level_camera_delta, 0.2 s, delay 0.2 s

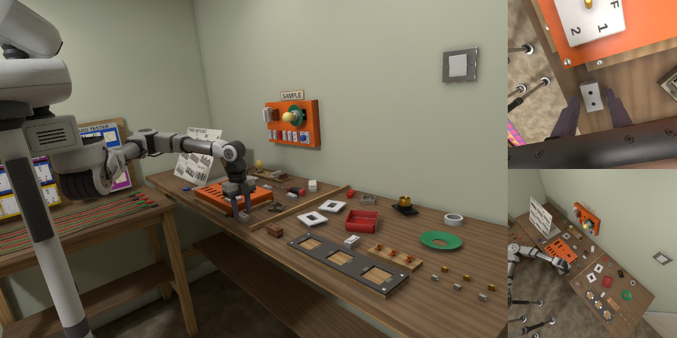R -96 431 1022, 0 100 0, 85 1 53, 40. Base. Camera 465, -3 26 96, 99 13 0

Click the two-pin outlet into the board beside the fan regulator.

R500505500500500500473
